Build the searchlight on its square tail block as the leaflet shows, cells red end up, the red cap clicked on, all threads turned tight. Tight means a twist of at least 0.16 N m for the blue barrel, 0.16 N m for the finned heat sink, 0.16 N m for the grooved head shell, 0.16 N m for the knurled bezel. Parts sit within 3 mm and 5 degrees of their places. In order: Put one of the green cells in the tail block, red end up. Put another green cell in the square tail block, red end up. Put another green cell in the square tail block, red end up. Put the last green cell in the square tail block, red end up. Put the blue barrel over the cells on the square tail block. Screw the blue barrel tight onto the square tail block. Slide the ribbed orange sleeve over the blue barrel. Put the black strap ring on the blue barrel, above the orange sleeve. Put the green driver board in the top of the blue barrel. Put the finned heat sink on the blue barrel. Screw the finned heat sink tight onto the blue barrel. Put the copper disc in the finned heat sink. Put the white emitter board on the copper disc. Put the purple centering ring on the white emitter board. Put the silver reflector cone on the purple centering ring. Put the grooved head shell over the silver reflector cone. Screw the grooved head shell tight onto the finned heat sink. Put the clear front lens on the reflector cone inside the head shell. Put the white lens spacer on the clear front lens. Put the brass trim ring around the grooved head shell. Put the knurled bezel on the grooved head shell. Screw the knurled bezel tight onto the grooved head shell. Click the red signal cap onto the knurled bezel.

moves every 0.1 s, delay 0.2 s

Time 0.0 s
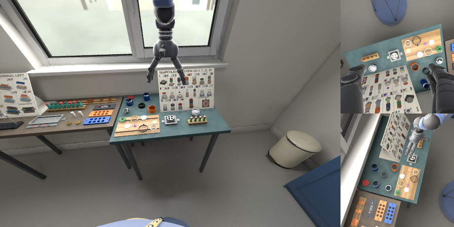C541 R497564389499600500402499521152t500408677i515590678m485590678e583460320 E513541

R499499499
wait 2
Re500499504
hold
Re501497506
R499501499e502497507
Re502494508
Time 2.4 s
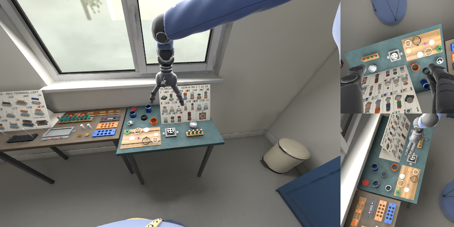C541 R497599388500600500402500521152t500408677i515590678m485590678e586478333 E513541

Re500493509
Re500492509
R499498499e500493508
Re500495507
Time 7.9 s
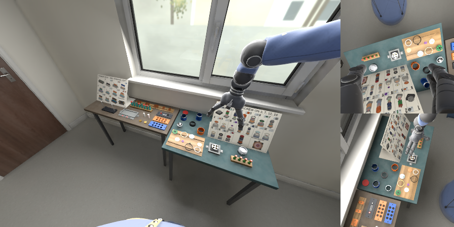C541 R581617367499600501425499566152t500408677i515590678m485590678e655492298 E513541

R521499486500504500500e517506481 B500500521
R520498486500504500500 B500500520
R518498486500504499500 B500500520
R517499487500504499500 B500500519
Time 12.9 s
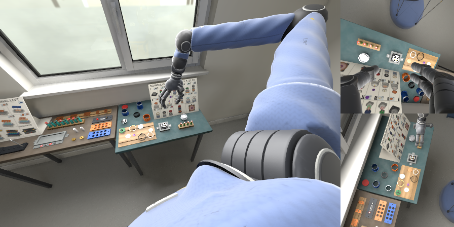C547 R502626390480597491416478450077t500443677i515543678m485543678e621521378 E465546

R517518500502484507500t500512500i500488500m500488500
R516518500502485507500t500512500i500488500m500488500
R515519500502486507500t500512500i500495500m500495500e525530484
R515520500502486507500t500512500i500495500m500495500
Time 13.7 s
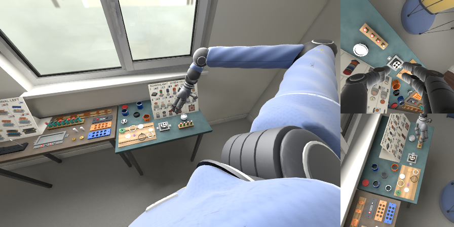C547 R515643392467593484451468419027t500472677i515522678m485522678e641544367 E465546

R510522500502492505500t500506499i500497499m500497499
R508522500502493504500t500509497i500494498m500494498
R506522499502494503500t500502501i500501501m500501501
R505522499502495503500t500501500i500500501m500500501
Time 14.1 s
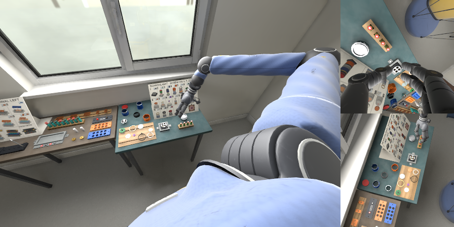C546 R519653392462591481465467412020t500477676i515519677m485519677e646549363 E465546

R504520499501497502500t500497502i500504502m500504502
R502518499501498502500e501508499
R501515499t500499501i500502500m500502500e500508500
R501512499
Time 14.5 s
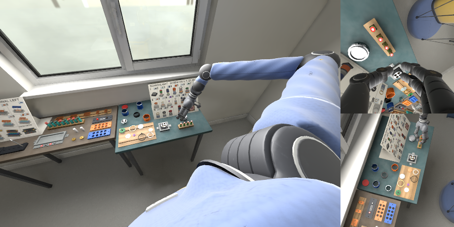C546 R521662392460590480472468409019t500478676i515519678m485520678e647552362 E465546

R500509499
R499508499
R499505499
hold
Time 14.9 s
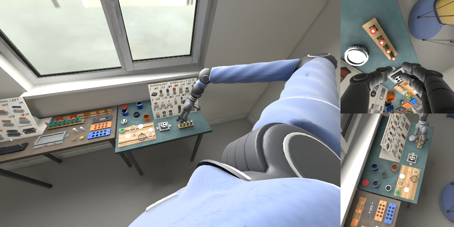C546 R521668392460589480473468409021t500478677i515521678m485521678e647554362 E465546

hold
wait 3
R499497498
hold
R500497498
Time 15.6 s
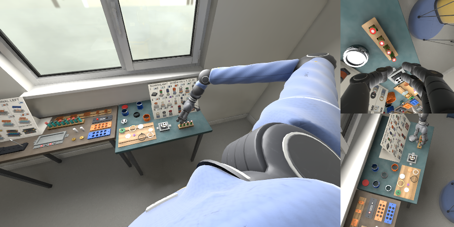C546 R521669392460589481473468409021t500478677i515521678m485521678e646554363 E465546

hold
hold
R502504499
R504509499
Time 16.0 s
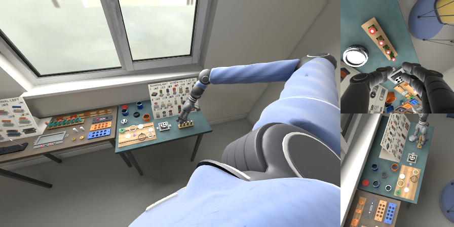C546 R521668392460589481473468409021t500478677i515521678m485521678e647554362 E465546

R503514499
R501515499
R500513499
R500510499
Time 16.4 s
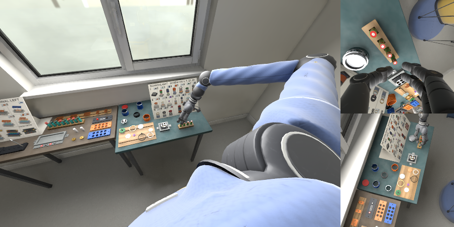C546 R522672392460589481473468409021t500478677i515521678m485521678e646554363 E465546

R500505498
hold
hold
Rt500505500i500496500m500496500
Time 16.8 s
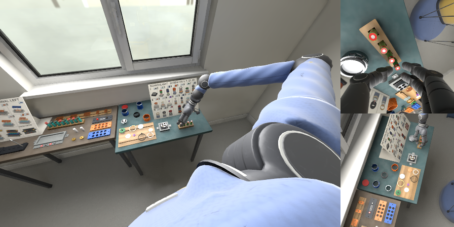C547 R522677392460589480473468409021t500478677i515521678m485521678e645555364 E465546

Ri500495500m500495500
Rt500506500i500495500m500495500
Rt500506500i500495500m500495500
Rt500505500i500495500m500495500
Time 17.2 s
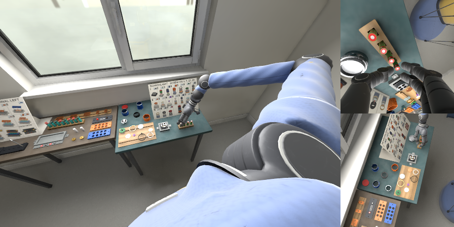C546 R522677392460589481473468409014t500481677i515518678m485518678e645555364 E465546

Rt500500499i500500499m500495500
Ri500500499m500495500
Rt500500499m500495500
Rt500502500i500499500m500500499
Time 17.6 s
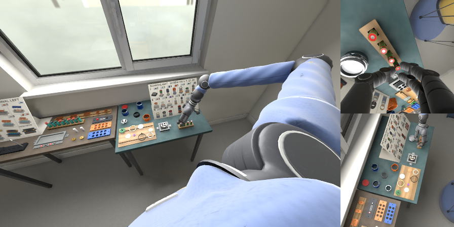C546 R522677392460589481473468409007t500485677i515516679m485512678e645555364 E465546

Rt500505499i500496499m500499499
Rt500508497i500494498m500497498
Ri500493498
Rm500497499
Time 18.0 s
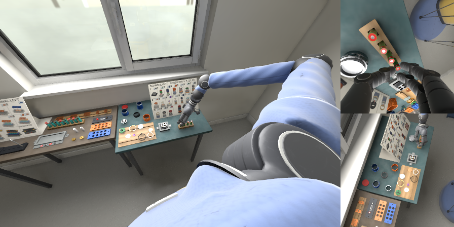C546 R522677392460589481473468409005t500485677i515516678m485509677e645555364 E465546

Ri500492498
Ri500492497
hold
hold
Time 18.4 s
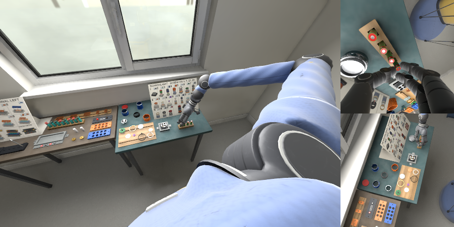C546 R522677392460589481473468409002t500487676i515516678m485506676e645555364 E465546

R500490499
R499480499
R494471499
R487466498
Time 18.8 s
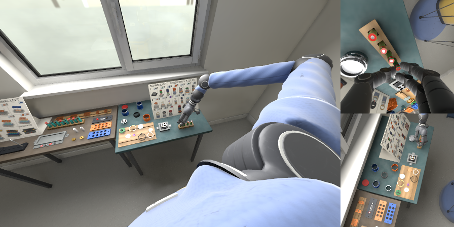C547 R522676392460589481473468409001t500487676i515516678m485506676e646555363 E465546

R472465497
R458467498e474486523
R448474497e465482532
R446480497
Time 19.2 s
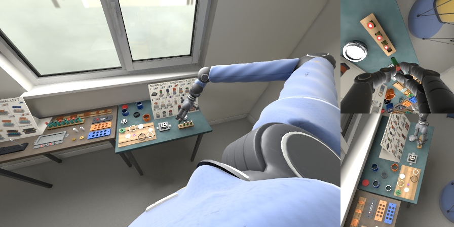C546 R516663392459589481473468409001t500487676i515515678m485505676e644553364 E465546

R454491496
R466499497
R481503498
R493505498
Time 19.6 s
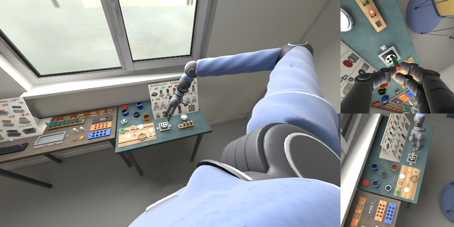C547 R496656391460590481473468409001t500487676i515515678m485505676e630547377 E465546

R500504498
R501502498
hold
R500499499
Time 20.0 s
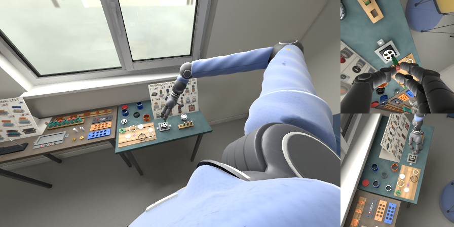C547 R491658391460589481473468409001t500487676i515515678m485505676e625547380 E465546

hold
hold
R499502500
R498506501
R498515500
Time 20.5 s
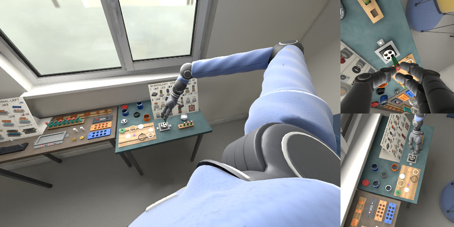C547 R491658391460589481473468409001t500487676i515515678m485505676e625547380 E465546

R498521500e494505504
R499521499e494503504
R500516499e496505502
R501510498
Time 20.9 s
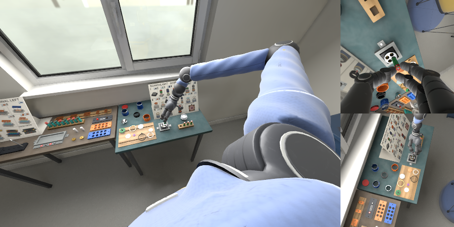C547 R491665391460589480473468409001t500487676i515515678m485505676e623548382 E465546

R500508498
R500505499
R500505499
R500503499
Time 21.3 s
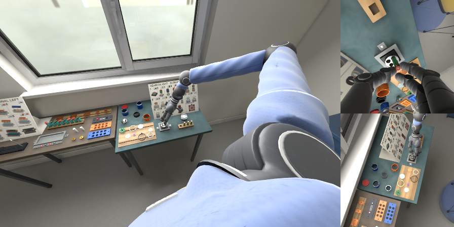C547 R491670391460589480473468409001t500487676i515515678m485505676e622549383 E465546

hold
Rt500505499i500491497
hold
Rt500503499i500493498
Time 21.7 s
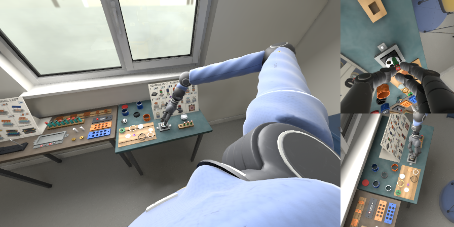C547 R491672391460589481473468409001t500487676i515515678m485505676e621550383 E465546

Rt500501499i500498499
Rt500499499i500501500m500501500
Rt500498499i500502500m500503500
Rt500497500i500503500m500504500
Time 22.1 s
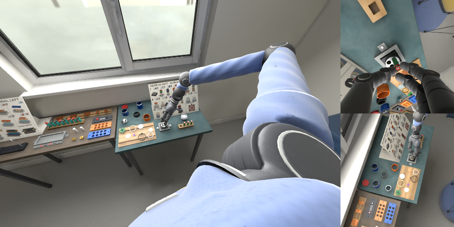C547 R491672391460589481473468409002t500486676i515516678m485505676e621550383 E465546

Rt500497500i500503499m500504500
Ri500502500m500507501
Rt500498500i500499500m500507501
R501497499t500495500i500502500m500509501
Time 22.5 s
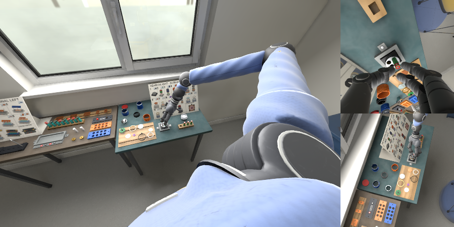C547 R491672391460589481473468409009t500483676i515519678m485510676e621550383 E465546

R507489499t500496501m500507501
R516481500t500497501m500505501
R535480501
R553485502
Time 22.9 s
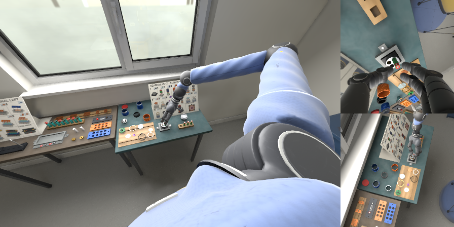C547 R493669391460589481473468409019t500479676i515521678m485519677e623550382 E465546

R564493503
R563499504
R554505503
R542508502
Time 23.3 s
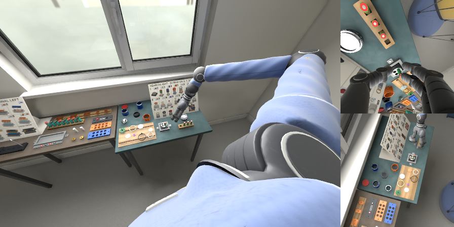C546 R515664393459589481473468409021t500478677i515521678m485520678e640552368 E465546

R523509501
R507509500
R500506499
hold
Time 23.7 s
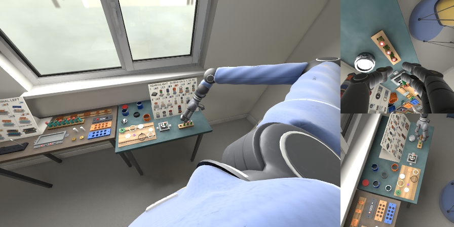C546 R529668394459589481473468409021t500478677i515521678m485520678e651556357 E465546

hold
hold
R500507499
R500516500
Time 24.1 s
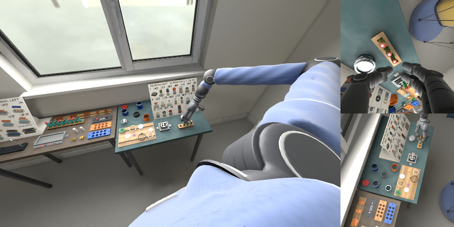C546 R529669394460589481473468409021t500478677i515521678m485520678e651556357 E465546

R500517500
R500513499e498498505
R500506498501500500500
hold
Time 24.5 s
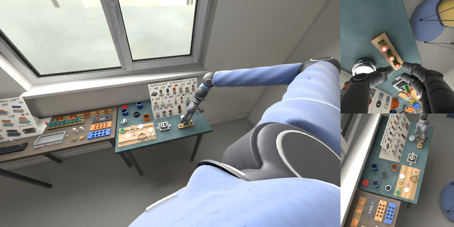C547 R529676394460589480473468409021t500478677i515521678m485520678e650556359 E465546

hold
Rt500505500i500496500m500496500
Ri500495500
Rt500506500m500496500
